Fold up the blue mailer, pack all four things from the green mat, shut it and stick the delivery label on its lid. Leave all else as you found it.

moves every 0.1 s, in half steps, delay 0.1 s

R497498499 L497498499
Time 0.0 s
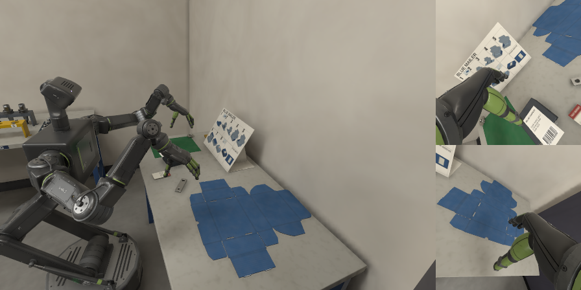C527 R471630435500600500599500514096t515488623i521606624m504606625r487607622l472604602e411629381 L452632558500600499401500487096t515512623i521394624m504394625r487393622l472396602e386635592

R497494499 L497494499
R498482501e501486502 L497484499e500486500
R498468501e501470502 L498468501e500470500
R497454499e501458502 L498454501e500458500
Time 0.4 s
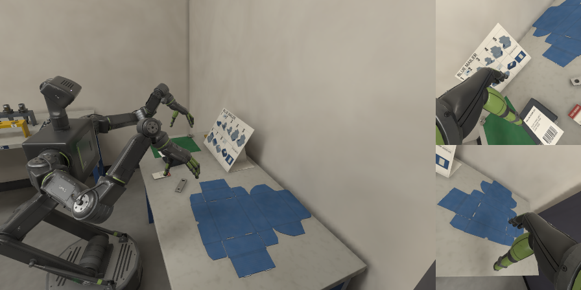C527 R471627435500600500599500514096t515488623i521606624m504606625r487607622l472604602e412626382 L452628558500600499401500487096t515512623i521394624m504394625r487393622l472396602e386632592

R497446499e502454504 L498446501e503454496
R498448501e502452504 L497448499e503454496
R497452499e501454502 L497452499e500454500
R497456499e500458500 L497456499e500458500
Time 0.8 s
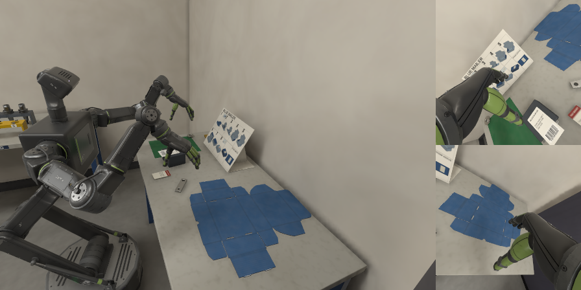C527 R471616435500600500599500514096t515488623i521606624m504606625r487607622l472604602e412616382 L452618558500600499401500487096t515512623i521394624m504394625r487393622l472396602e386622591

R497458499e500460500 L498456501e500458500
R497456499e500458500 L498456501e500458500
R497456499e501458502 L497456499e499458498
R497456499e501458502 L497456499e499458498
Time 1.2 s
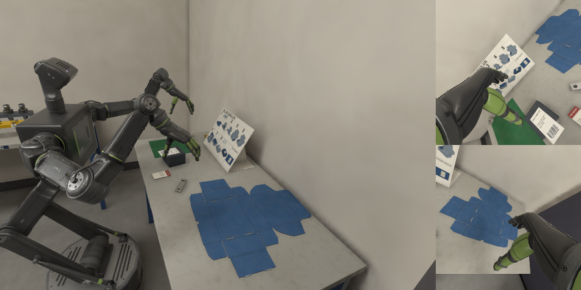C527 R471607435500600500599500514096t515488623i521606624m504606625r487607622l472604602e412607382 L452608558500600499401500487096t515512623i521394624m504394625r487393622l472396602e386613591

R498456501e501456502 L497456499e500458500
R498460501e500462500 L498460501e500464500
R497472499e499470498 L496472502e498472501
R497486499 Le498486501
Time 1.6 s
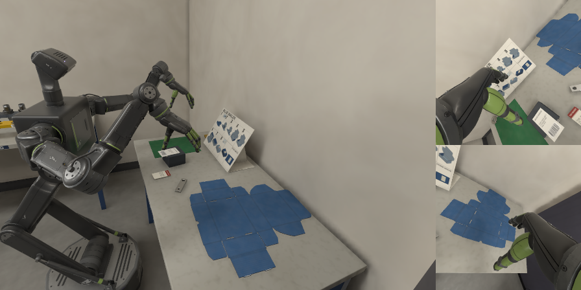C527 R471599435500600500599500514096t515488623i521606624m504606625r487607622l472604602e412598382 L452601558500600499401500487096t515512623i521394624m504394625r487393622l472396602e386605592

L497496499
hold
hold
hold
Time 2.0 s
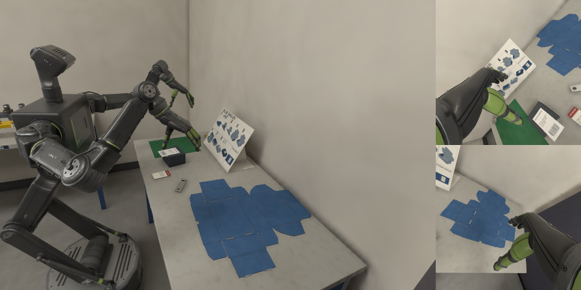C527 R471599435500600500599500514096t515488623i521606624m504606625r487607622l472604602e411598381 L452601558500600499401500487096t515512623i521394624m504394625r487393622l472396602e386604592

hold
B503497501
B508490503
B515483506
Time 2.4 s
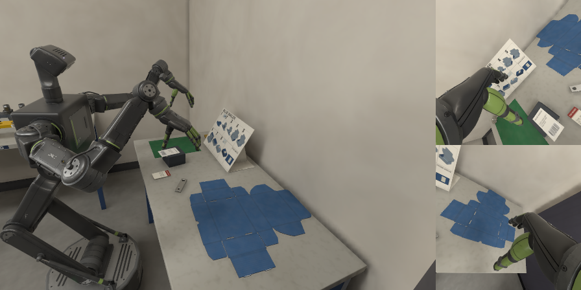C527 R472598435501600500599499514096t515488623i521606624m504606625r487607622l472604602e413598380 L453600558501600499401501487096t515512623i521394624m504394625r487393622l472396602e387604590

B521477508
B527471509
B531465511
B536460513
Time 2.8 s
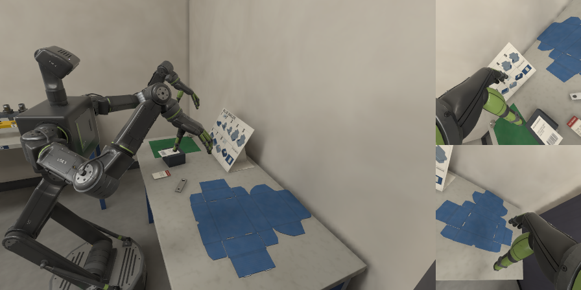C527 R486599428500600500599500517096t515488623i521606624m504606625r487607622l472604602e429598372 L464601550500600499401500484096t515512623i521394624m504394625r487393622l472396602e397604581

B539456515
B542452516
B545450516
B547449516
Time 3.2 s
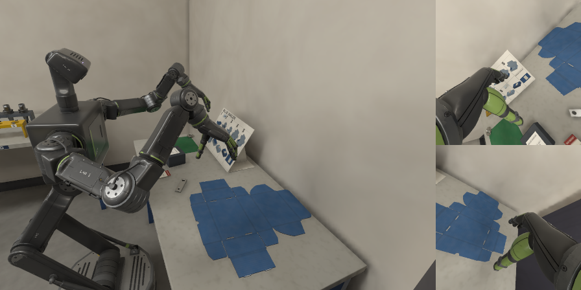C527 R509599418500600500598499522096t515488623i521606624m504606625r487607622l472604602e454598360 L481600539501600499402500479096t515512623i521394624m504394625r487393622l472396602e412604567

B547448517
B547448517
B546449517
B543452516
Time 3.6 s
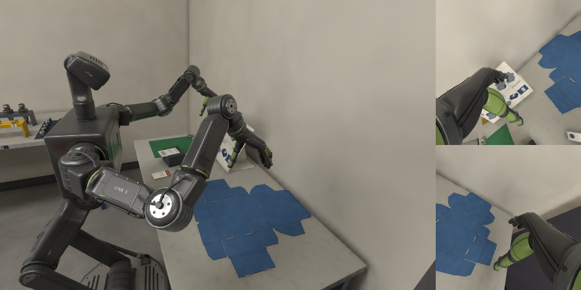C527 R536599407500600500596500526096t515488623i521606624m504606625r487607622l472604602e483598347 L502600527500600500403500474096t515512623i521394624m504394625r487393622l472396602e431604552

B540455515
B537459513
B534463512
B529468511
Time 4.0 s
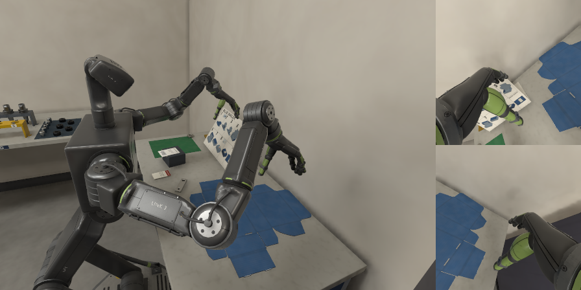C527 R557599400500600501595500530096t515488623i521606624m504606625r487607622l472604602e507598338 L518600518500600500404500470096t515512623i521394624m504394625r487393622l472396602e446604541

B523474509
B517481506
B511487504
hold
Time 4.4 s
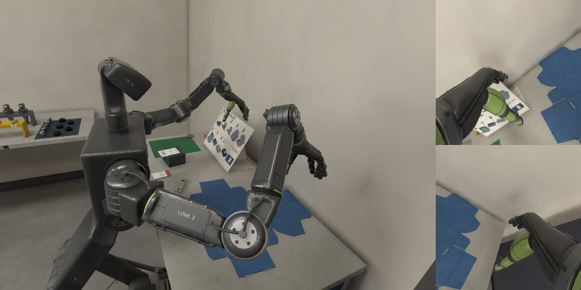C527 R568599397500600501595500532096t515488623i521606624m504606625r487607622l472604602e519598334 L527600514500600500405500468096t515512623i521394624m504394625r487393622l472396602e454604536

hold
hold
hold
hold
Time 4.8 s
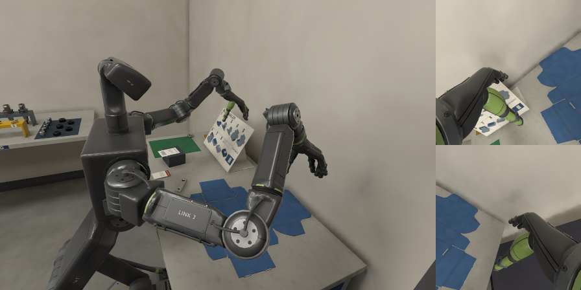C527 R567599398501600500595499533096t515488623i521606624m504606625r487607622l472604602e519598334 L526600515501600499405500468096t515512623i521394624m504394625r487393622l472396602e454604535

hold
hold
hold
hold
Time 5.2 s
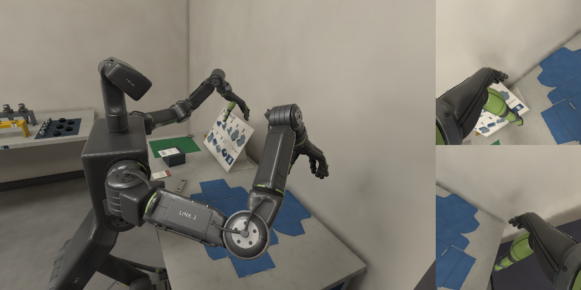C527 R568599397500600500595500533096t515488623i521606624m504606625r487607622l472604602e519598334 L526600515500600500405500468096t515512623i521394624m504394625r487393622l472396602e454604535

hold
hold
Lt500502499i500497498m500499499
Lt500509496i500489495m500493497r500497498l500499499
Lt500517490i500481488m500485491r500489494l499493495
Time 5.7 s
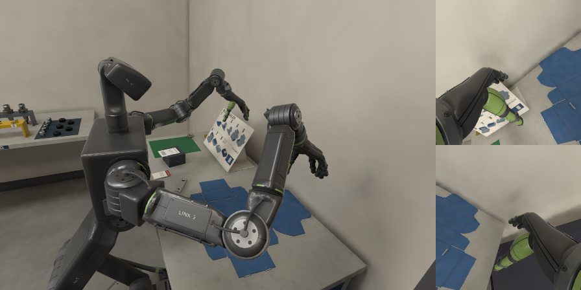C527 R568599397500600500595500532096t515488623i521606624m504606625r487607622l472604602e519598334 L526600515501600500405500468096t515513622i521394624m504393625r487393622l472396602e454604535

Lt499519487i500479486m500483489r500485491l499489492
Lt500515488m500484487r500484489l498481484
Lt499508492i500492492m500489491l499486487
Lt499504496r500494494l499492492
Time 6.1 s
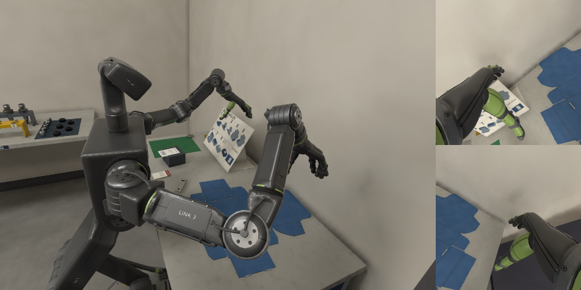C527 R568599397500600500595500532096t515488623i521606624m504606625r487607622l472604602e519598334 L526600515500600500405500468096t515534609i521373610m504374612r487376611l471382592e454604535

Lt500502498r500494495l499496495
Lt501501499l499497496
Ri499500500m500496500
Ri497500500m500476497r500484501l500495502
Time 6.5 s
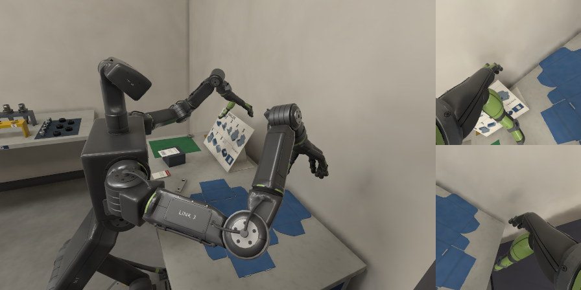C527 R568599397500600500595500533096t515488623i521606624m504606625r487607622l472604602e519598334 L526600515501600500405500468096t515536606i521370607m504370608r487369605l470377586e454604535

Ri496500500m501450480r500456492l502471507
Ri495500500m502445456r502438465l506442491
Rm502466457r503453448l507442463
Rm501488474r502479458l505468455
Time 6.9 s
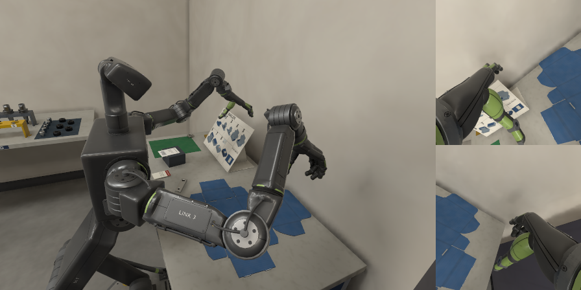C527 R568599397500600500595500532074t515488623i516605624m505549594r488549601l475557603e519598334 L526600515500600500405500468096t515536606i521370607m504370608r487369605l470377586e454604535

Rm501497492l501493470
Rm500499495l500500490
Rr500500498l501500498
Rr500500498l501500498
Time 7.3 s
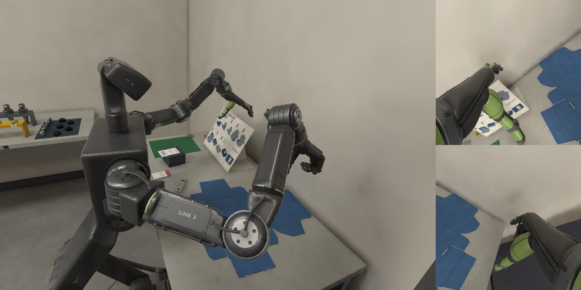C527 R568599397500600500595500532072t515488623i515605624m506544576r490540570l479539564e519598334 L526600515500600500405500468096t515536606i521370607m504370608r487369605l470377586e454604535

Rr500500498
Rr500500498l500500498
Rl500500498
hold
Rr500501499
Rl500500499
R495502503503498501500
R493506508506496504500
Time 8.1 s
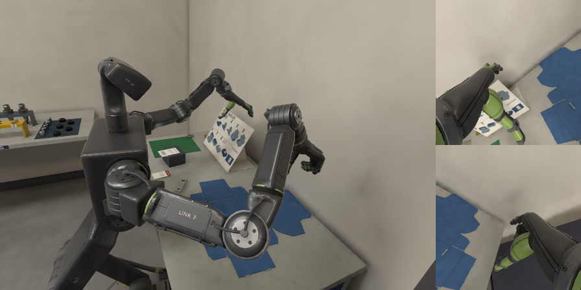C527 R568599398500600501595500533072t515488623i515605624m506544575r490540566l479539560e519598334 L526600515500600500405500468096t515536606i521370607m504370608r487369605l470377586e454604535

R488508512510496506500
R484510517512494510500e499504494
R481514521515494513500e496508493
R477516525521492514500e496514491
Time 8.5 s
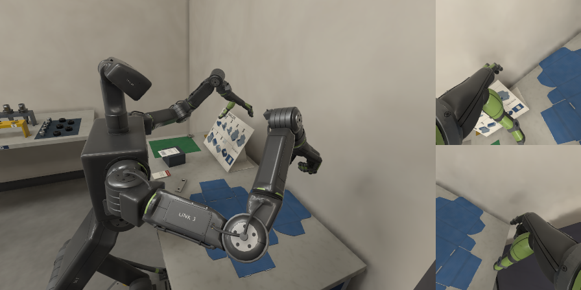C527 R565601401494600508593502536072t515488623i515605624m506544575r490540566l479539560e519600332 L526600515500600499405500468096t515536606i521370607m504370608r487369605l470377586e454604535

R470516530524490517500e494518487
R465516533529492522500e492516484
R460512536532492524500e491516482
R455508536534492528500e490520485
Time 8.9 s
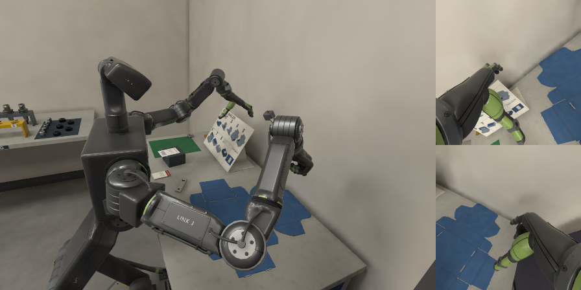C527 R558605409480594526590508543072t515488623i515605624m506544575r490540566l479539560e517603329 L526601515500600499405500468096t515536606i521370607m504370608r487369605l470377586e454605535

R450502534537492533500e489520483
R446494536541494538500e487518478
R444490532544496543500e484528477
R444476528546498548500e481526476
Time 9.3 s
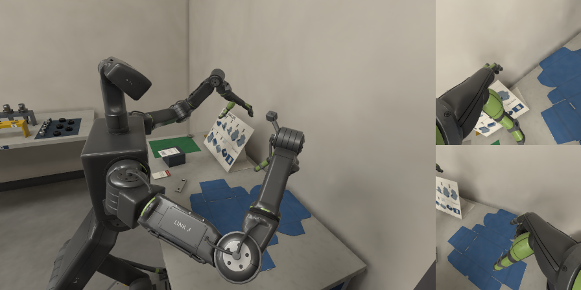C527 R545604418453572551583518552072t515488623i515605624m506544575r490540566l479539560e514608325 L526601515500600499405500468096t515536606i521370607m504370608r487369605l470377586e454604535

R448466521547502555500e481522476
R454456516547504559500e481520476
R462448510547506564500e478522473
R474440502547508568500e475520472
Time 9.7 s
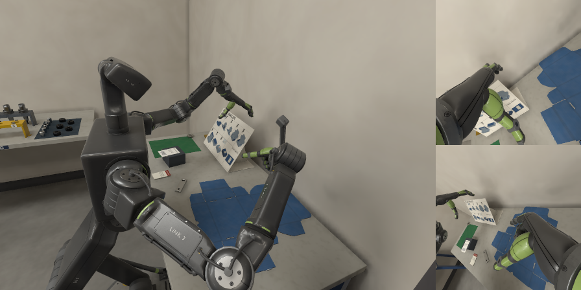C527 R536595423434532568575530559072t515488623i515605624m506544575r490540566l479539560e510612319 L526600515500600500405500468096t515536606i521370607m504370608r487369605l470377586e454604535

R489438492547510573500e476516474
R505438484545512578500e472518471
R523442475544514583500e473516473
R539448467543516588500e471514472
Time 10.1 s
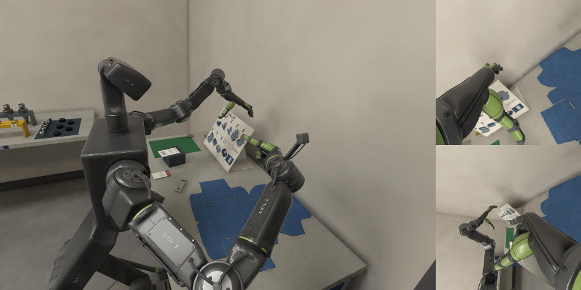C527 R536578420444462573556548568072t515488623i515605624m506544575r490540566l479539560e504615312 L526600515501600499405500468096t515536606i521370607m504370608r487369605l470377586e454604535

R556462459541516591500e471512474
R570478452537518593500e471508474
R579500448534518595500e472504476
R584520445533520598500e469502473
